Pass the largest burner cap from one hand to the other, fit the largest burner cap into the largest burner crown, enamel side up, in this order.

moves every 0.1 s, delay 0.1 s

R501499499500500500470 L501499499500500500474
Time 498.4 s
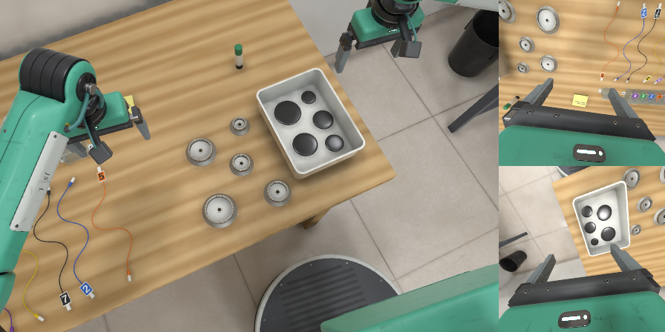C570 R559653364500600500404500471110e650609349 L438659322500600500404500471110e415618232

R499502500500501500500 L502500499500499499500
R496505500500502500500 L503501498499497498500
R490513501500505500500 L506503497499494497500
R482521502500508500500 L509506495498491494500
R475529503500510500500 L510509494497489491500
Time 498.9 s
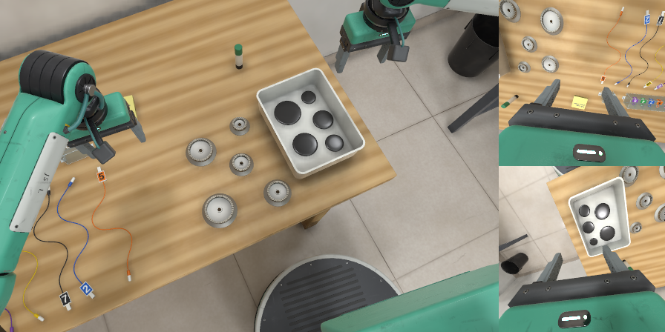C570 R555659365500600500402500478080e645611351 L440661321506600498407505463084e414619232

R470534503500513500500 L511511493496486490500
R468537503501514500500 L512512492496485490500
R468538503501514501500e467514504 L513511492496485490500
R471538503500513501500e468516503 L513510493496485490500
R473537503500513501500 L513510493497486490500
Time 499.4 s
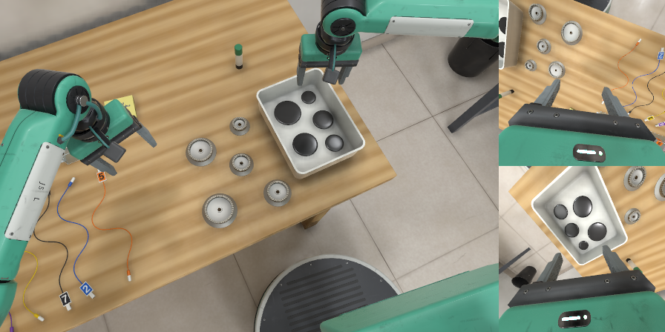C570 R536681368500600499400500505080e629619353 L446668317527596495425518437084e413623229

R477534503501512500500 L512510494497487490500
R481530502501510500500 L510508494497488491500
R487525502500507501500 L508506495498491493500
R492521501500503501500 L508504497498493495500
R497515500 L506503498498495497500
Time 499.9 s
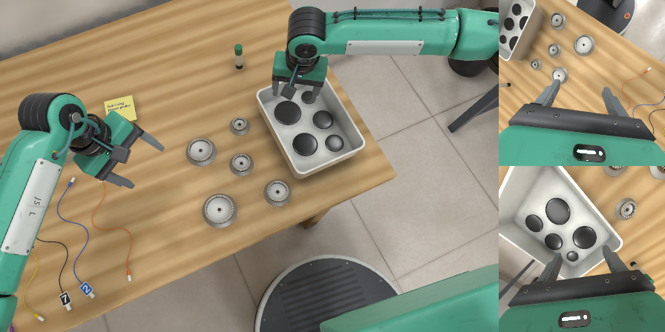C570 R528695369500600500402501518080e618629354 L450672315540592497439524424084e413626225

R499509499 L504501498499497498500
R500504499 L503500498500498499500
hold
L501499499
hold
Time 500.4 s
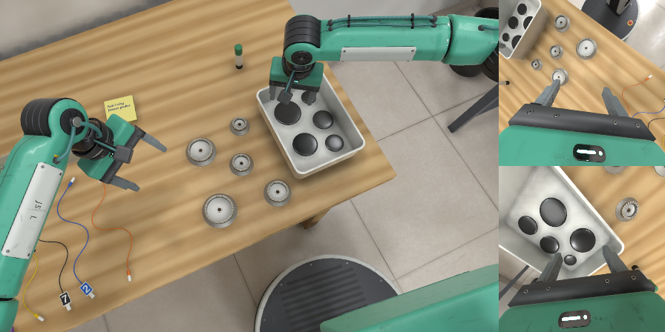C570 R527698369500600500402500518080e618630354 L451673314542591497443524422084e412627224

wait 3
R502499499 L502498499
R502498499
R502498499 L502498499
hold
hold
R501500499
R501505500
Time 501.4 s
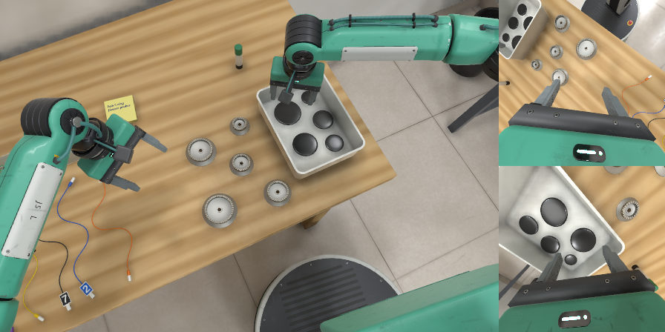C570 R527697369500600500402500518080e618630354 L451673314542591497442524422084e412627224

R501512501e495506500
R501522501e496510499
R500530501500500501500e495516500 Le500500501
R500531500
R501524500
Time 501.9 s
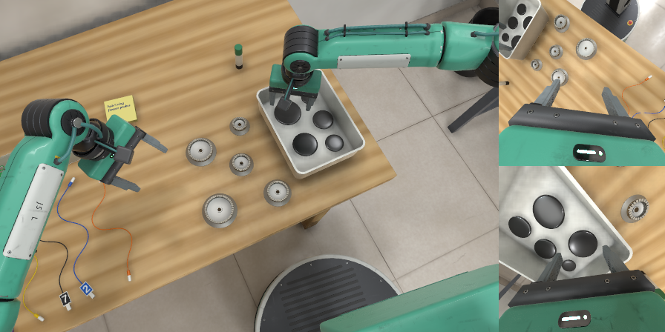C570 R527708370500600500402500518080e617636354 L451672314542591497443524422084e412626224

R502520499
R501512500
R501507499
R501504499
hold
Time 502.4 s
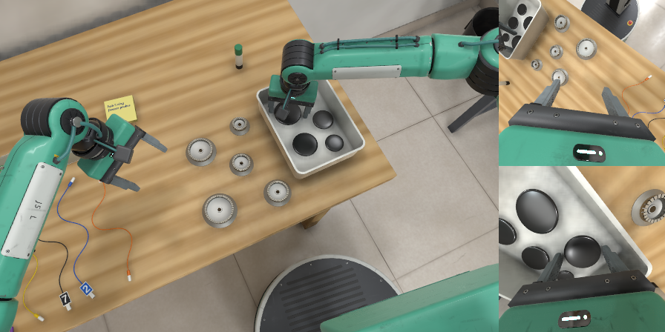C570 R527717370500600500402500518080e616640353 L451673314542591497442524422084e412626224

hold
hold
R501500499500500500495
hold
R501500499500500500495
hold
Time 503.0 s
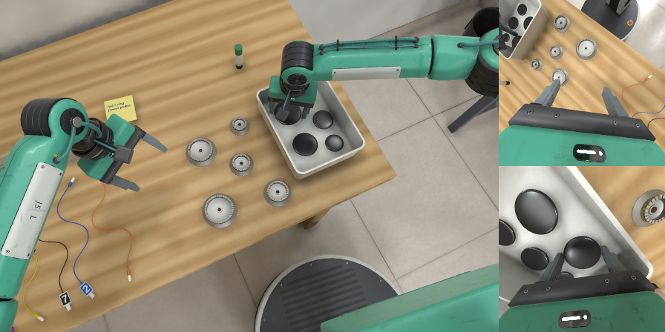C570 R527717370500600500402500518071e616640353 L451673314542591497442524422084e412626224

R501500500500500500495
hold
R502500499500500500495
hold
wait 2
R501496499 L503500498500499499500
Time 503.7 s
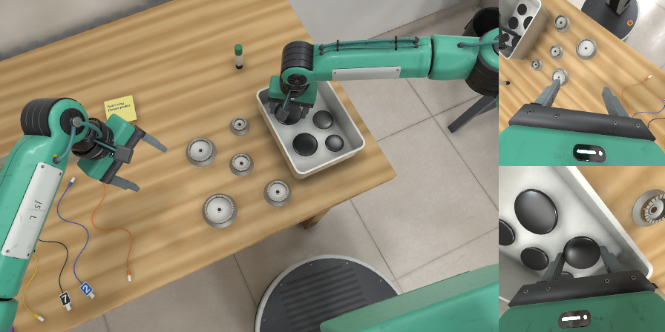C570 R527717370500600500402500518071e616640353 L451673314542591497442524422084e412626224

R501491499 L505501497499497497500
R501481500 L508504495498493495500
R501472500e500484501 L510507493498490493500
R501463499500499500500 L512510490497488492500
R500457497500497500500 L514511489497487491500
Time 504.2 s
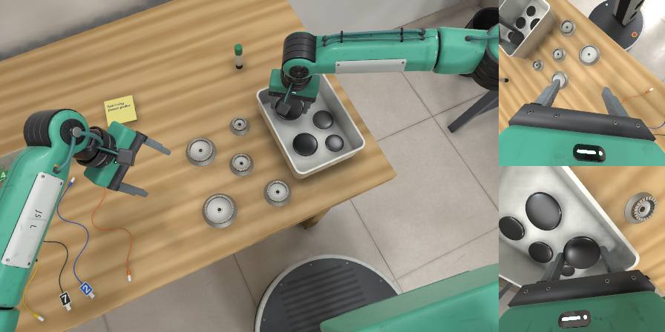C570 R527706370500600500402500517071e617634354 L455676311551586500457526414084e412629219

R496458491500493500500 L515510490497486490500
R492464482500490500500 L515511490497485489500
R486476472500489500500e486487497 L514511491496485489500
R481487465500489500500e480492496 L514512491496486490500
R479497462500489500500e476497495 L514512491497486490500
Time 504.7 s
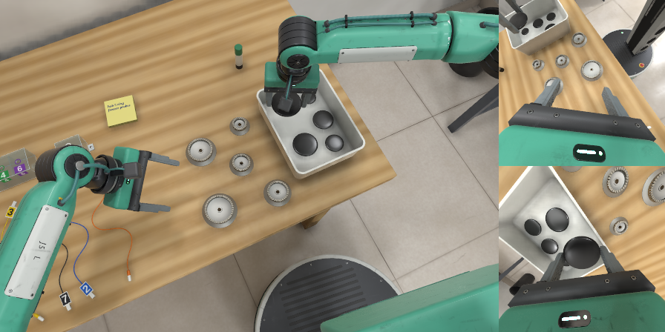C570 R521690359500600500400500500071e613626352 L463683307565575511487525404084e412633209

R479502461500489500500 L513512491497486490500
R479503460500488500500 L513512492496486490500
R479503460500488500500 L514512492496485490500
R479505461500489501500 L513513492497485490500
R479505461500489501500 L512513493497486490500
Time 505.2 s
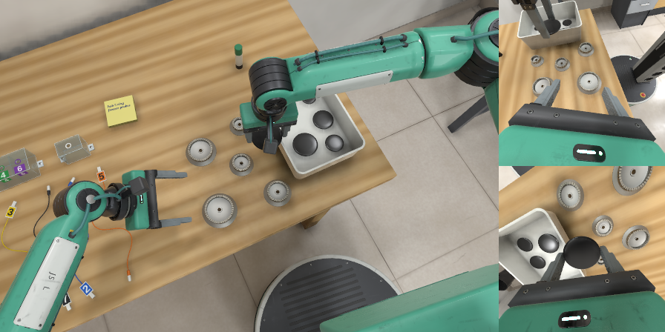C570 R508693338500600500402500479071e600627349 L469690303573563525518518403084e414637198

R479504461499489500500e470502489 L512513494496486490500
R479504462499489500500 L512514495496486490500
R481503465500489500500 L511514495497486490500
R483503468500490501500 L510513496497486491500
R486502472500492501500 L509512497497488492500
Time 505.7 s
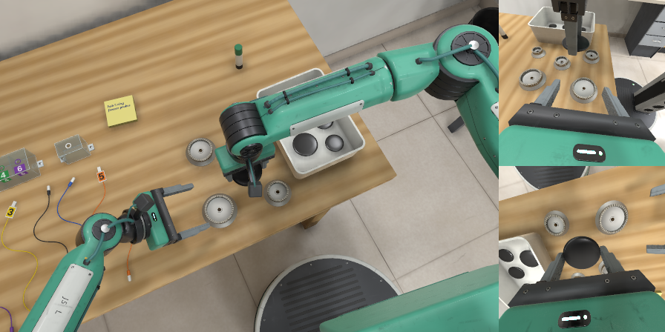C570 R497695318500600500409500459071e586629343 L475698300575551541545506411084e415638192

R488502477500494500500 L508511498498491494500
R491501482500497500500 L507512499499494496500
R493501485 L506513500499497498500
R496500489 L506511500
R498499494 L504507500
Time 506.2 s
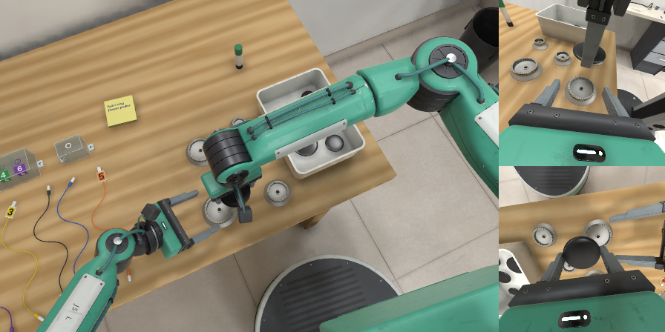C570 R492697309500600500411500454071e578630339 L478705300575547547553500415084e415639193

R500499497 L502503500
hold
hold
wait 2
L505494500
L510488502
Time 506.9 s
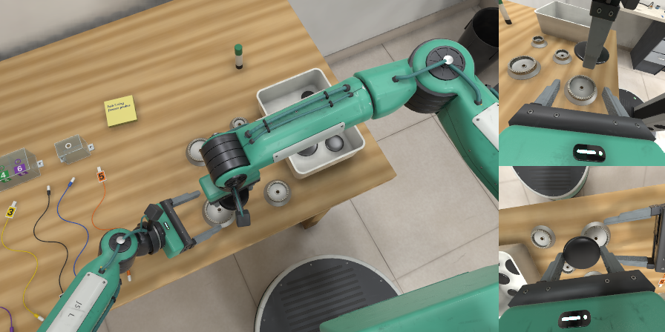C570 R491697308500600500411500455071e578630339 L478706300575547547553500415084e415639194

L518481506501500500500
L524477509
L525480510
L523484511e495497518
L518491508e496497517
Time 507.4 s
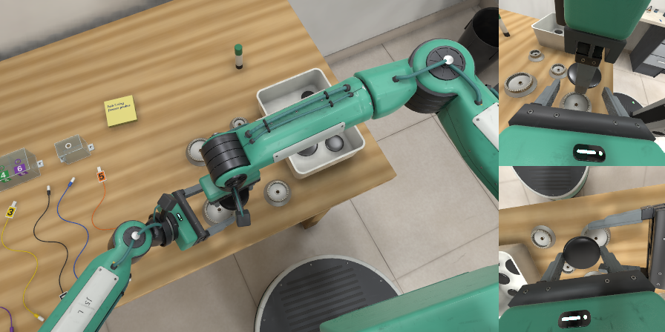C570 R492697309500600500411500455071e578630339 L489696304575547547553501415084e414638199

L513495506e498499514
L509498504e498500510
L506498502
L504498501
hold
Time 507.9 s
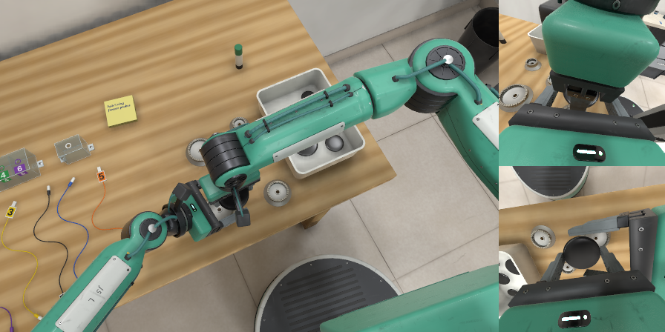C570 R491697309500600500411500455071e578630339 L494695307575547547553501415084e413638203

L501499499
L501499499500500500495
hold
hold
L501499499500500500495
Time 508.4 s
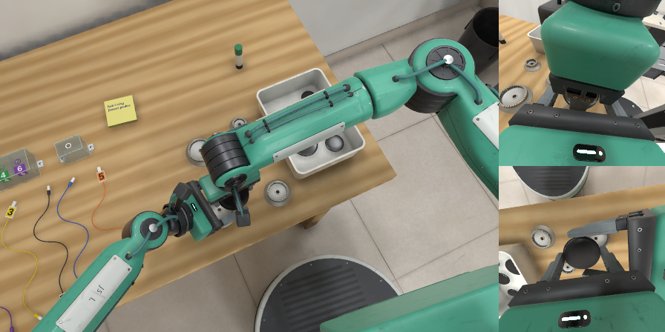C570 R491697309500600500411500455071e578630339 L494695307575547547553500415079e413638203

hold
L501499499500500500495
hold
L501499500500500500495
hold
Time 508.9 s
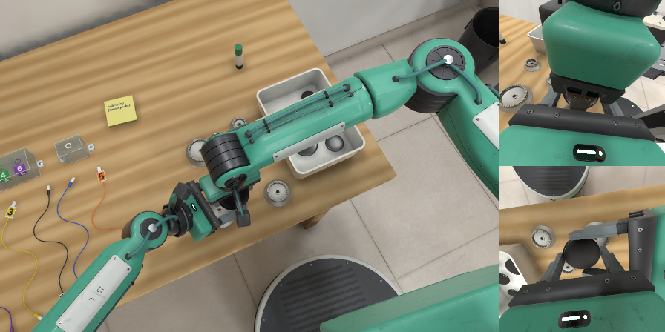C570 R491697309500600500411500455071e578630339 L494695307575546547553500415071e413638203

L501499499500500500495
R501498499
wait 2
R501499500500500500510
R501499500500500500509
hold
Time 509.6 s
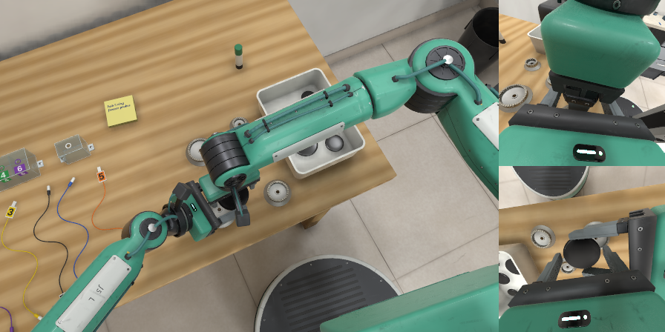C570 R491697309500600500411500455080e578630339 L494695307575546547553500415070e413638203

hold
R501496499 L502499500
R501492499 L502502500
R505485501 L501506499
R512479506 L499511498
R521475512e520485510 L496513496
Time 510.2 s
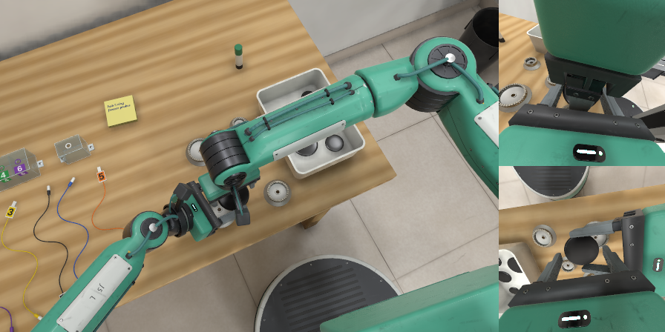C570 R492692309500600500411500455080e580627340 L493697307575546547553500415070e413638204

R530475518e530483514 L491514494
R535478521 L487512493500500501500
R535481521 L486510493
R532483519 L488509493
R528485516 L491509494
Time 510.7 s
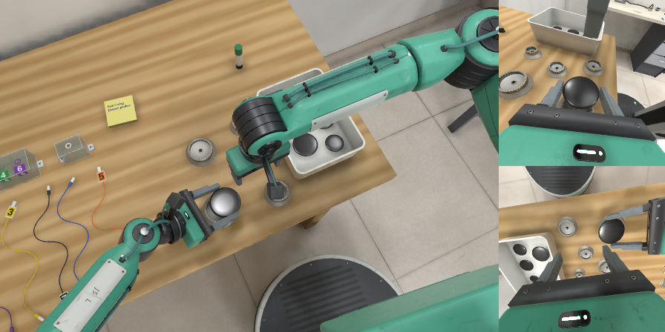C570 R508681319500600500411500455080e598620348 L487704304575547547553500415070e413639200

R523488513 L494508496
R518491511 L497507498
R514493508 L500505499
R509495504 L501503499
R505496501 L501501499
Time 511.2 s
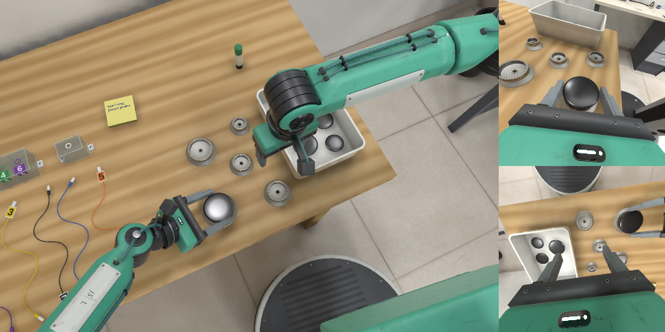C570 R518676326500600500411500455080e608619350 L485709303575547547553500415070e413640201

R503498500 L501500499
Re499496499
hold
hold
hold
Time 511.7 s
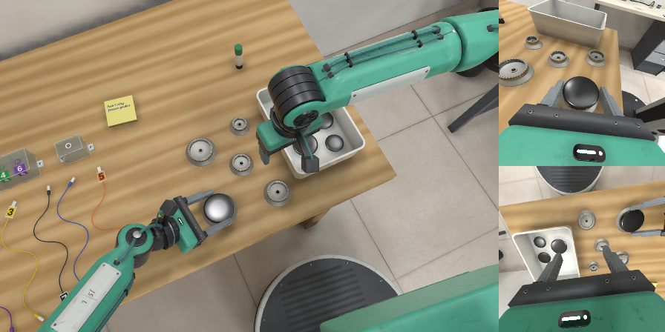C570 R519675326500600500411500455080e608617350 L485709303575547547553500415070e413640201

L501499500
L500501500
L500502499
L501503499
L502503500
L502502500
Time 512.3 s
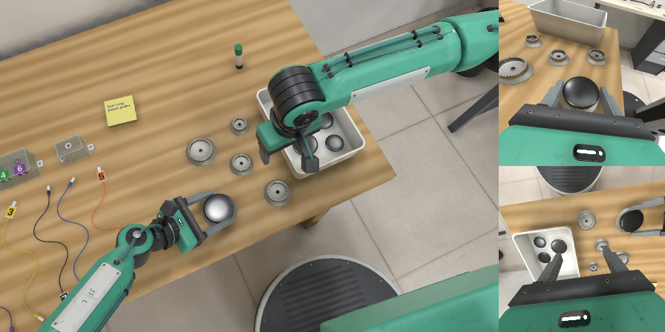C570 R519676326500600500411500455080e608617350 L485711303575547547553500415070e413640202

L501502500
L501501499
L502501500
hold
L502501500
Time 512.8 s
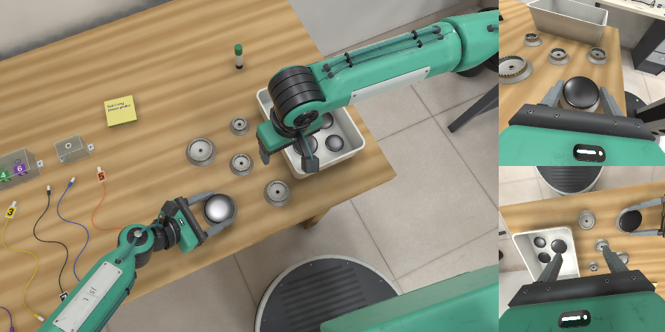C570 R519675326500600500411500455080e608617350 L485712304575546547553500415070e413640202

R501499500
hold
hold
L501499500
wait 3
L501499499500500500511
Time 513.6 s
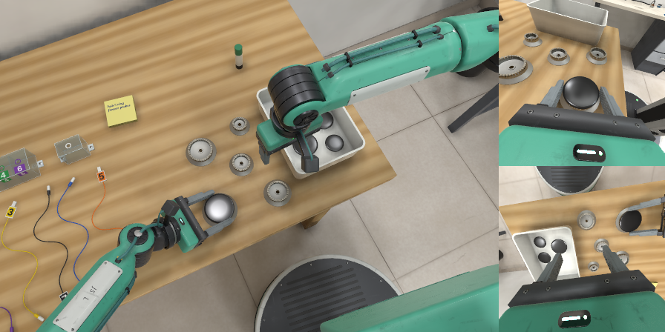C570 R519675326500600500411500455080e608617350 L485712304575547547553500415070e413640202

hold
hold
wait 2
L501495499
L500489498
L495478495
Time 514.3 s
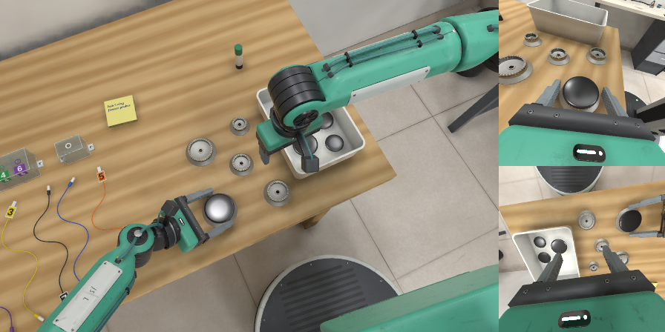C570 R519675326500600500411500455080e608617350 L485710304575547547553500415081e413640201

L490467492
L485463489
L483465488
L484471489
L487478491
